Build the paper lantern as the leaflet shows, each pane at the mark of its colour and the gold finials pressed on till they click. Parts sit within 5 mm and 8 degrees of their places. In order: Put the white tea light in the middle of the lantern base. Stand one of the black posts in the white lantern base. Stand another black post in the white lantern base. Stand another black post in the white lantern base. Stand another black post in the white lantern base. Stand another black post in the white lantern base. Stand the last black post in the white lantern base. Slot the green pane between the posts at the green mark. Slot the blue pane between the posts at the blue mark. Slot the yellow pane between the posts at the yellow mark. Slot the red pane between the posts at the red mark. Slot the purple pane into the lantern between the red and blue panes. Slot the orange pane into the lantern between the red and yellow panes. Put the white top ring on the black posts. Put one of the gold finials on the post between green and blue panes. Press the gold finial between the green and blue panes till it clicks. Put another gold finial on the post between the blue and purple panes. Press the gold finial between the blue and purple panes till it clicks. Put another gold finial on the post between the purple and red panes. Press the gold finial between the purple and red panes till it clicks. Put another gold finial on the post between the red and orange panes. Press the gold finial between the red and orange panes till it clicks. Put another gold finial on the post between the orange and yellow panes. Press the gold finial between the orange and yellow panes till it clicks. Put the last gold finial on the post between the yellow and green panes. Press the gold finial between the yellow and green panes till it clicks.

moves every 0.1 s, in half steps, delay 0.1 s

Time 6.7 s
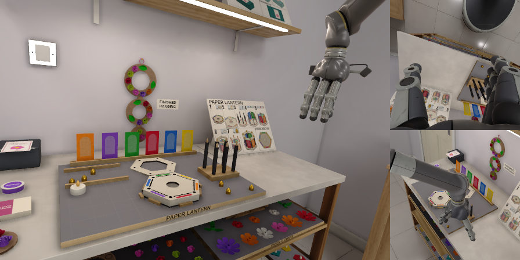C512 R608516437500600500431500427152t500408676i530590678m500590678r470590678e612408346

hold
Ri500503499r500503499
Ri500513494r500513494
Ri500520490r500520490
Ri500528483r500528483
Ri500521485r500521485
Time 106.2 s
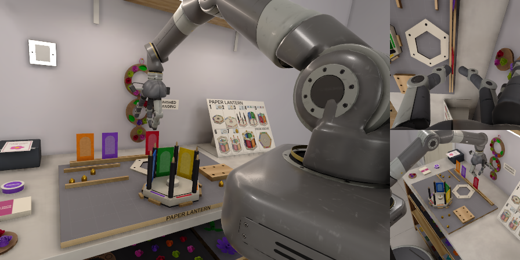C512 R460547479500600500449500586016t500479676i530624657m500518678r470625657e512447401

hold
hold
hold
R500510497502500501500
R502522494505498504500t500504500m500496500
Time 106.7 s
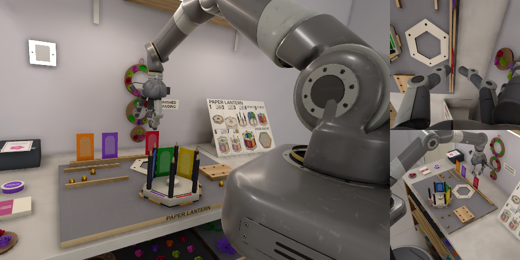C512 R460547479500600500449500586016t500479676i530624657m500518678r470625657e512447400

R502530494t500505500
R502530497503500502500m500495500
R500524497t500501500m500499500
R501512498t500503499i500498502m500495498r500498502
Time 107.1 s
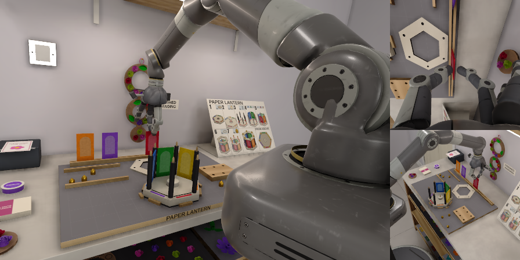C512 R460553478498600503449496586008t500483676i530624657m500514678r470625657e513446400

Rt500502500i500501500m500498500r500500499
R500502500t500503499i500499501m500496499r500499501
Rt500502500i500501499m500499501r500501499
Rt500504501m500497501
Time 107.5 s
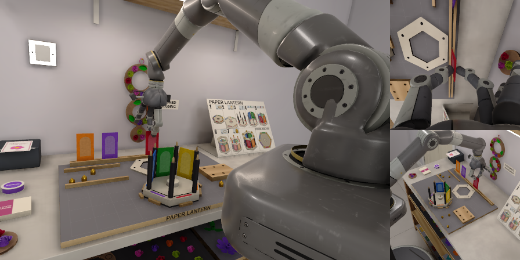C512 R460554478498600503449496586002t500485675i530624657m500511677r470622660e513446400

R500498500i500501499m500497501
Rt500501500m500499500r500502498
R500500500t500502498i500499502m500494497r500501499
Rt500505497i500494505m500489495r500497502
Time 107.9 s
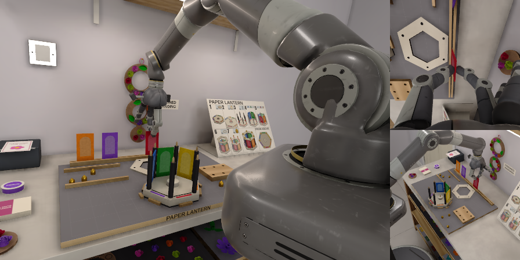C512 R460554478498600503449496586001t500487676i530625657m500511679r470623659e513446400

Rt500508496i500493506m500486493r500493505
Ri500490509r500492507
Rt500509496i500493505m500487494r500494504
Ri500495504r500497502
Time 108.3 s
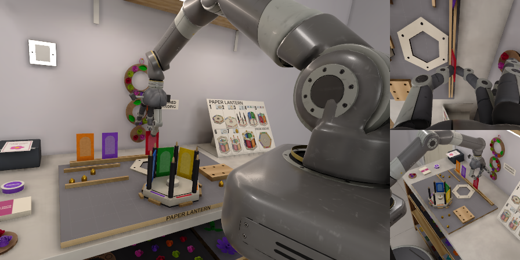C512 R460554478498600503449496586000t500487675i530614666m500509677r470613667e513446400

Ri500494504r500496503
R500498500i500493504r500493504
R500492500i500496503r500496503
R500480500i500496502
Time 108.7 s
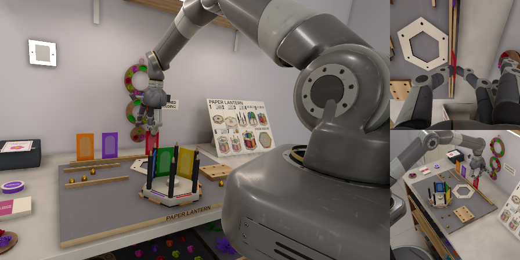C512 R460554478498600503449496586000t500488675i530606671m500509677r470606671e513446400

R500456500i500497502r500498501
R502436494i500501499r500501499
R512432474
R523440452
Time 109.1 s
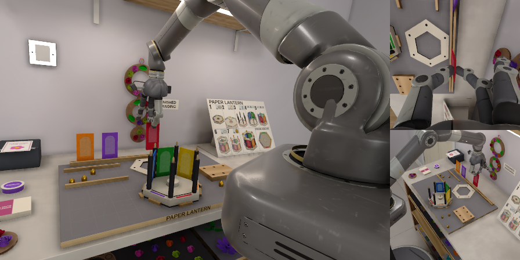C512 R461543476498600503449496586000t500488675i530601675m500509677r470602674e514442398

R531444434502500501500
R536446420
R540448415
R538448414500500500500
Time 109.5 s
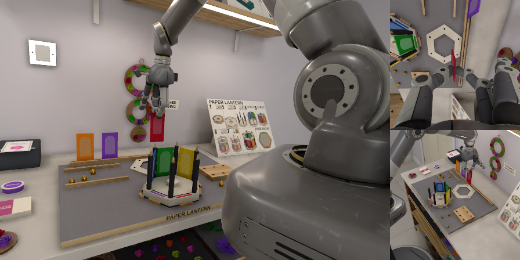C512 R468531461497600505449494586000t500488675i530603674m500509677r470602674e522426385

R538450414500500500500
R540448415500500500500
R540448415500500500500
R539450417500500500500
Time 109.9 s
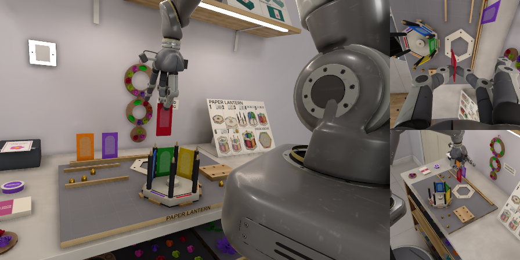C512 R477519442495600507449492585000t500488675i530603674m500509677r470602674e532412367

R540454415500500500500
R540460411500500500500
R543480407500500500500
R544498406500500500500
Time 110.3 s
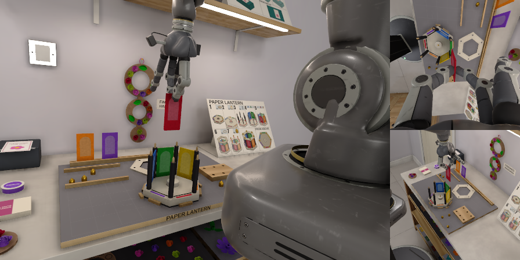C512 R486510422494599509449490585000t500488675i530603674m500509677r470602674e544404346

R545506404500500500500
R544508406502498501500
R539512417
R530522432
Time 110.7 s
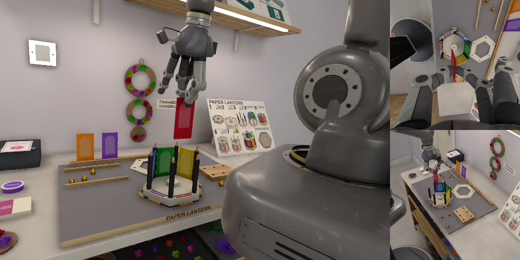C512 R496512401493599511448487585000t500488675i530603674m500509677r470602674e556402326

R518548459
R510576480
R505594489
R504600491500500500500
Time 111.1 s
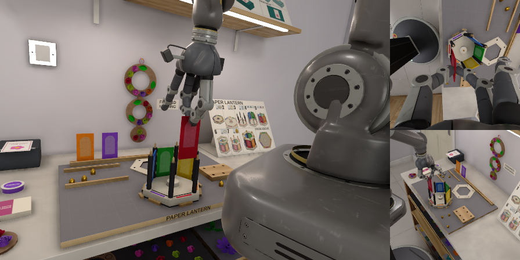C512 R499525393493599510448488585000t500488675i530603674m500509677r470602674e559402322

R504596491
R503584492
R499556502
R494528508
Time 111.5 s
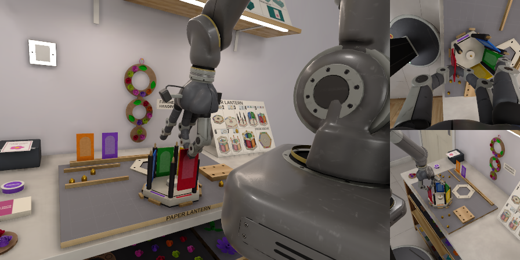C512 R500545391494599510448488585000t500488675i530603674m500509677r470602674e550402334

R492512511
R492504514
R496502509
hold
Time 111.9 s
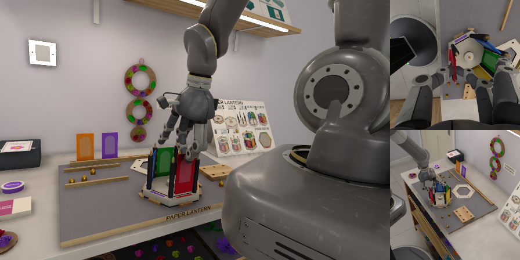C512 R499547394493599510448488585000t500488675i530603674m500509677r470602674e546403340

hold
hold
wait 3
R499500502
R496504502
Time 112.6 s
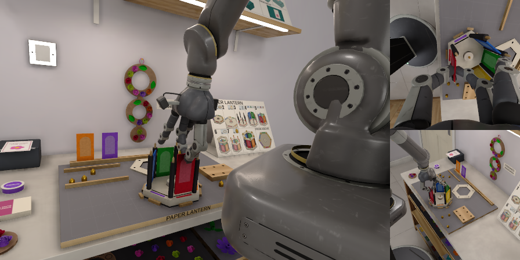C512 R499547394493599510448488585000t500488675i530603674m500509677r470602674e546403340

R497508500
R499508502
R500510500
R500510500
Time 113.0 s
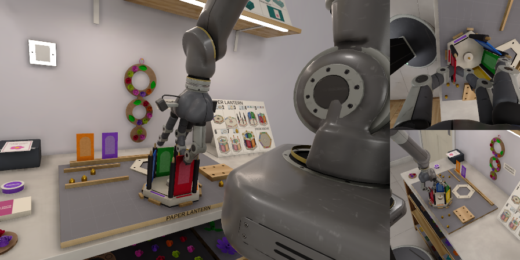C512 R498549394493599510448488585000t500488675i530603674m500509677r470602674e545403342

R500510500
R500510500
R501510498
R501510498
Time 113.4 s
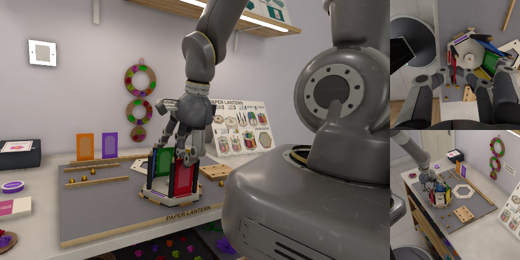C512 R498551394493599510448488585000t500488675i530603674m500509677r470602674e544403344

R500508500t500504498i500503498m500494497r500503498
R500506500t500501500i500501500m500499500r500501500
Rt500498500m500501500
R500500500t500497500m500502500
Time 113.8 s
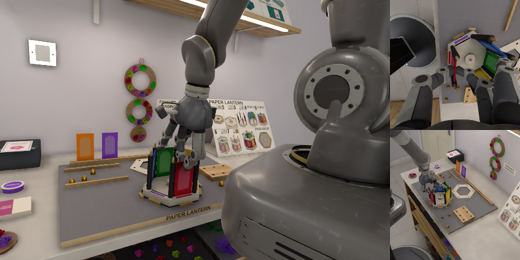C512 R498553394493599510448488585000t500487675i530603674m500510678r470602674e542404345

Rt500496500i500501500m500503500r500501500
Rt500493500i500506496m500507500r500506496
Rt500495500i500512492r500512492
Ri500516488m500505500r500516488
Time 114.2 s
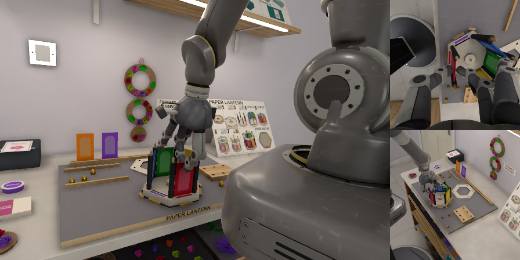C512 R498553394493599510448488585009t500482675i530605672m500515678r470605672e542404345

Ri500514490r500514490
Ri500507495r500507495
R500494500t500499500i500505496m500501500r500505496
R500484500i500505495m500501500r500505495
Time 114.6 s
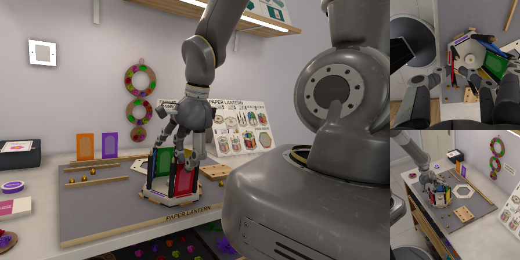C512 R498553394493599510448488585015t500480675i530619662m500518678r470618663e542404345

R500466500i500505496r500505496
R498442503i500505496r500505496
R484434515
R461444533r500504496
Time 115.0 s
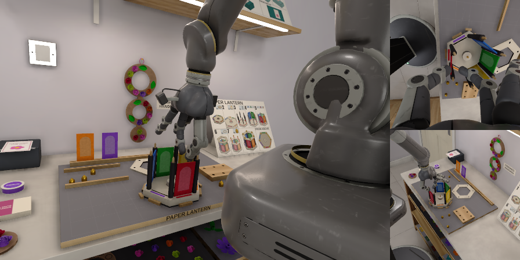C512 R497543395493599511448487585016t500479675i530622659m500519678r470622660e547402339

R438462551
R424476563497502498500i500501499
R420484568
R418488569498500499500e453520572
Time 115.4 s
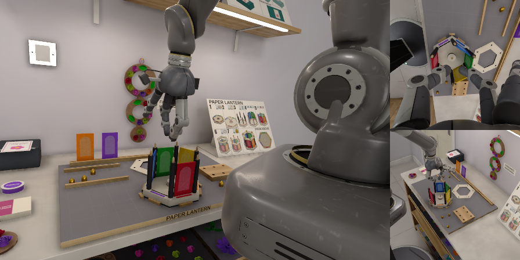C512 R483535406494599509449489585016t500479675i530624657m500519678r470624657e543403344

R418494569
R419502570500500500500
R419512567500500500500
R419520567500500500500
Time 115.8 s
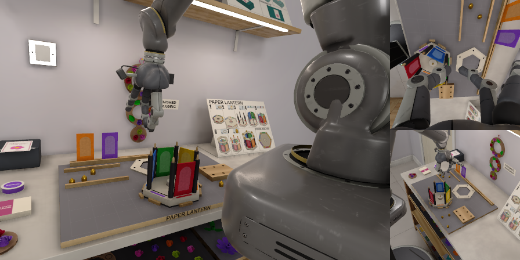C512 R465534422496600508449491585016t500479675i530625657m500519678r470625657e531409360

R420524568500500500500
R423524568500500500500
R422524567500500500500
R422524567500500500500
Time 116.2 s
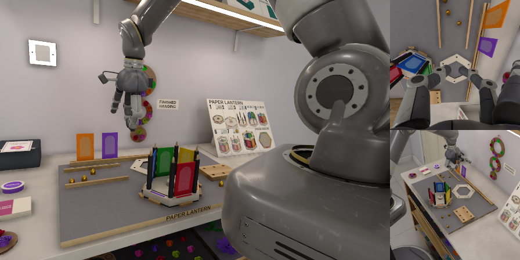C512 R447539437497600506449493586016t500479675i530625657m500519678r470625657e517421375

R419524567
R422524567499500502500
R434520556
R454516539502500501500
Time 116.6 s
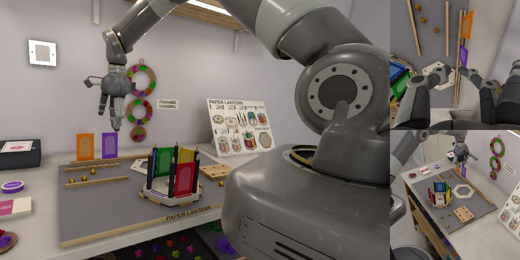C512 R430545452498600504449495586016t500479675i530625657m500519678r470625657e503439387

R475506521
R490500507
hold
hold
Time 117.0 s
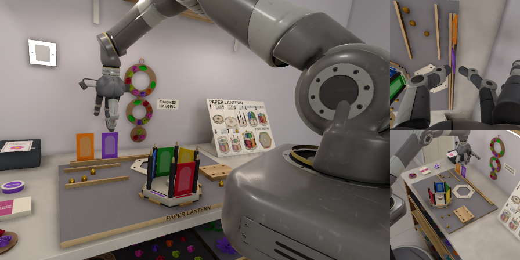C512 R425546456498600505449495586016t500479675i530625657m500519678r470625657e498448390

hold
hold
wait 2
R500512500
R500522503498500499500t500503500m500496500
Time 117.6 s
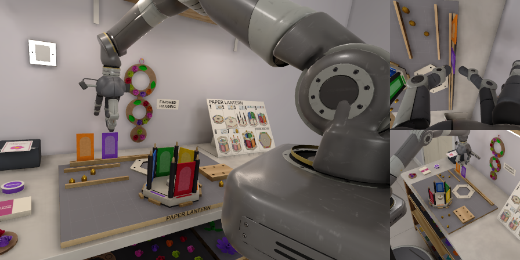C512 R425546456497600505449494586016t500479675i530625657m500519678r470625657e498448390

R500530503t500504500
R499532502m500495500
R500524500t500504500m500496500
R500512500t500501500m500498499
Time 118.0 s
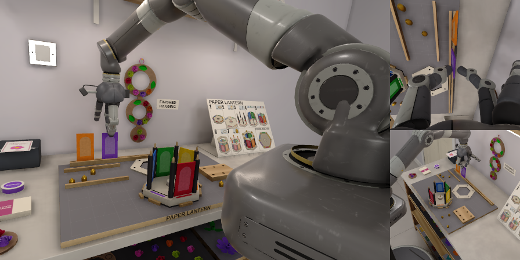C512 R425552456498600504449495586010t500482675i530625657m500515678r470625657e497451392

Rt500504499i500497503m500494498r500497503
R500502500t500499500i500499500m500499500r500500501
Rt500503499i500498502m500495499r500497503
Rt500501501i500501499m500500501r500501499
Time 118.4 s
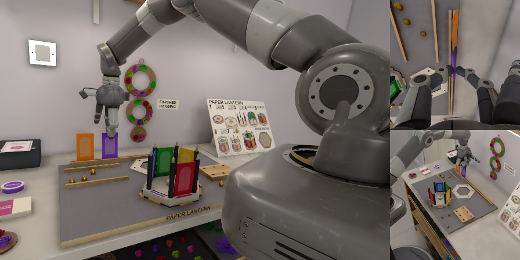C512 R425554456498600504449495586003t500485675i530624658m500511677r470624658e496451392

Rt500503501m500497501
Rt500499500m500499500
Rt500503498i500500499m500494497r500500499
Rt500506496i500496504m500489494r500496504
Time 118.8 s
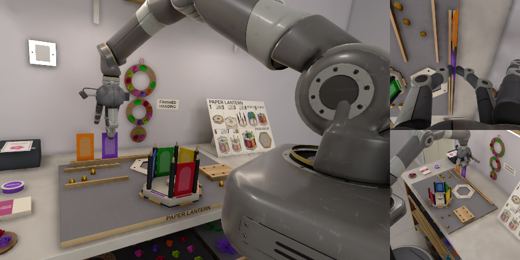C512 R425554456498600504449495586001t500485676i530622659m500510678r470622659e496451392

Rt500508497i500492506m500489495r500492506
Rt500508497i500492506r500492506
Ri500492506r500492506
Ri500492505m500489495r500492505
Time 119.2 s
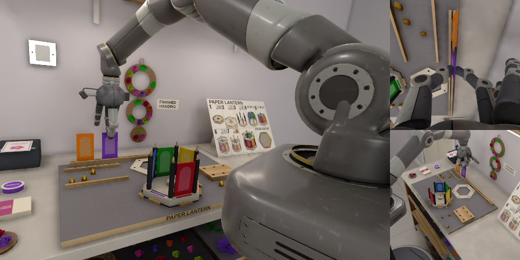C512 R425554456498600504449495586000t500487675i530614665m500508677r470614665e496451392

Ri500493505r500493505
R500498500
R500490500i500495503r500496502
R501476498i500500499r500501499
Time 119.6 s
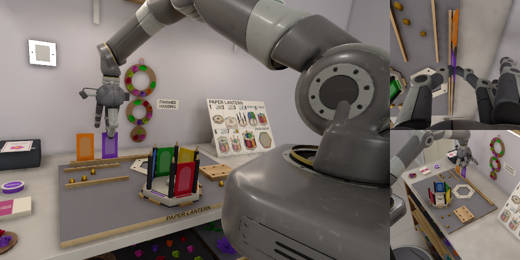C512 R425554456498600504449495586000t500487675i530607671m500508677r470607671e496451392

R501454498i500501499r500501499
R504438495498502499500i500498501r500498501
R510446475500510500500i500494503r500496502
R521466451502520501500i500495503r500496502
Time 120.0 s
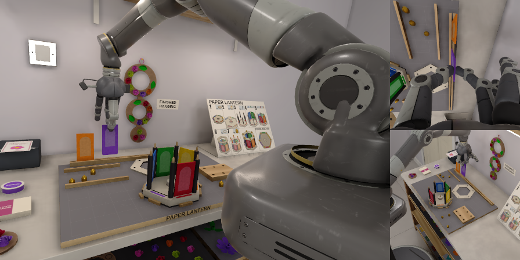C512 R425545455498600504449495586000t500487675i530605671m500508677r470606671e498448390

R531480426502534501500i500496502r500496502e530426452
R538486411503546500500e532424439
R542490405503552500500r500496502
R545490404504554501500
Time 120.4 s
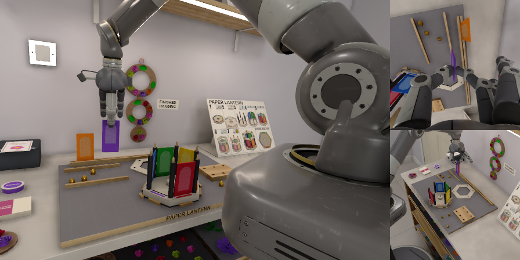C512 R431540440498600507473493596000t500487675i530599675m500508677r470601674e504432379

R548490407504556498500i500498501r500497501
R552490409504558498500
R554490413504556498500r500498501
R560490418502552497500
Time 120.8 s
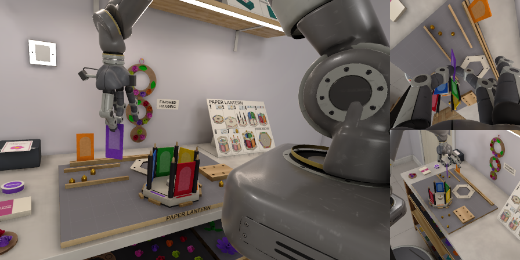C512 R442537420501599511516489598000t500487675i530598675m500508677r470597676e510418362

R568490424502542497500
R574490430501530498500
R580490437500516497500
R583494447
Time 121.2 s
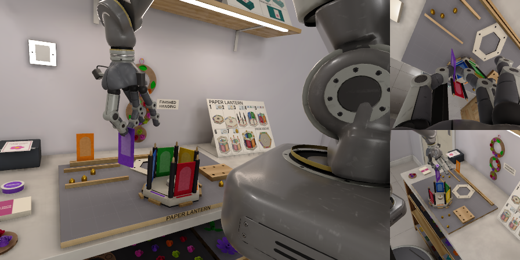C512 R457535402505599512546487588000t500487675i530597676m500508677r470596676e521410349

R574508460
R560524472
R549544481
R541558488
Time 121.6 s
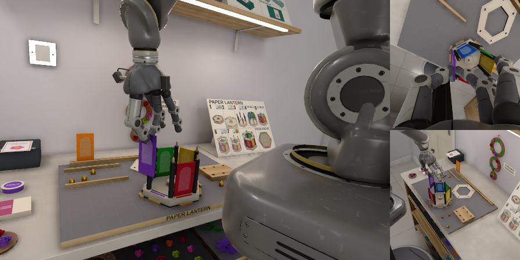C512 R474537393506599512548487587000t500487675i530597676m500508677r470596676e533405343

R528544498
R518524506
R513510512
R509504514
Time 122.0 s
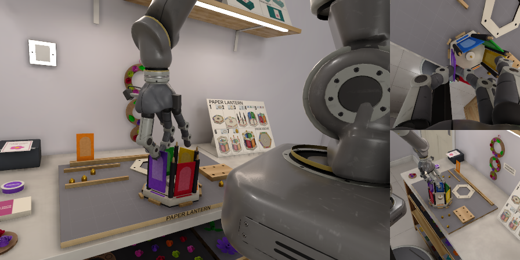C512 R481546392507599512548487587000t500487675i530597676m500508677r470596676e531406344

R505502511
R500500503
hold
hold
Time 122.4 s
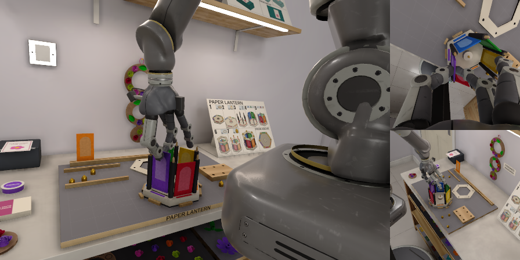C512 R482547394507599511548487587000t500487675i530597676m500508677r470596676e530406345

hold
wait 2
R500502500
R500504500
R500508500
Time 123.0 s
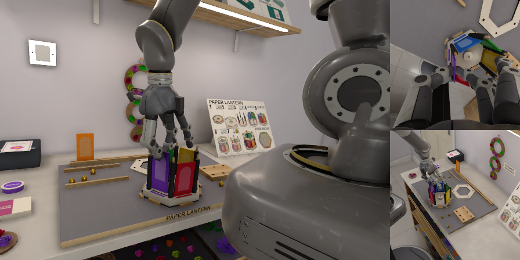C512 R482547394507599512548487587000t500487675i530597676m500508677r470596676e530406345

R500510500
R500510500
R500510500
R502510501
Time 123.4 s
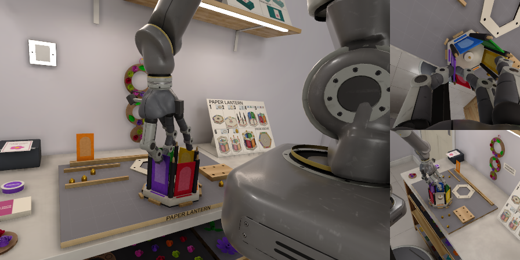C512 R482550394507599511548487587000t500487675i530597676m500508677r470596676e529406346

R502510501
R500510500
R500510500
R500510500t500503499m500494498
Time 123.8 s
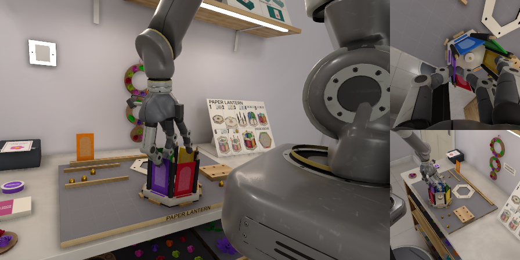C512 R482552394507599511548487587000t500487675i530597676m500508677r470596676e527407347

R500506500t500501500m500499500
R500502500t500499500m500501500
Rt500497500m500503500
Rt500496499m500504499
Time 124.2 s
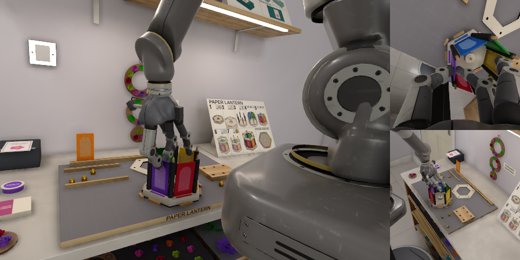C512 R482553394507599511548487587001t500485675i530597676m500510677r470596676e526408348

Rt500496500
Ri500509495m500505500r500510495
Rt500498501i500516491m500505501r500517490
Rt500498501i500516490r500517490
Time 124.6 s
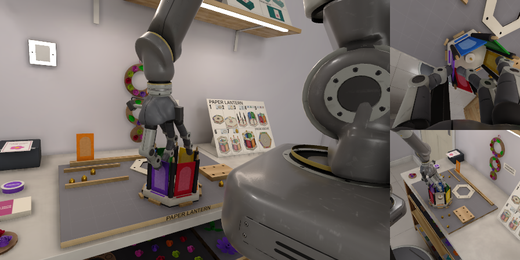C512 R482553394507599512548487587009t500482675i530602673m500514677r470601674e526408348

R500496500t500497501i500513491m500504501r500515490
R500486500r500513490
R499466502i500508494
R495440504r500505495
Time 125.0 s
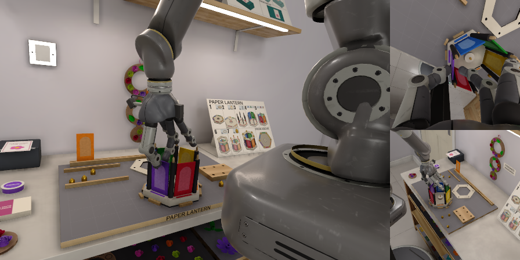C512 R482551394507599512548487587016t500479676i530615665m500518678r470620661e527407347

R481428513i500505496r500505496
R460434528i500506495
R438456541
R423482551r500504496
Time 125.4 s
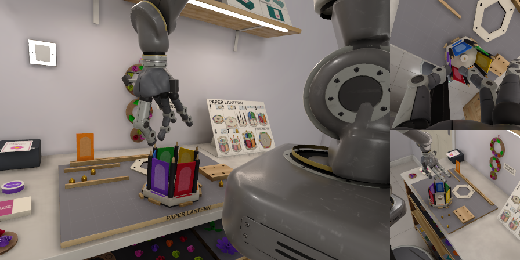C512 R475536398506599512548487587016t500479676i530622660m500519678r470622660e533405344

R417500556500496500500i500502498
R418512559500492500500i500502498
R419516557499480502500r500504496
R419518557498466503500i500503497
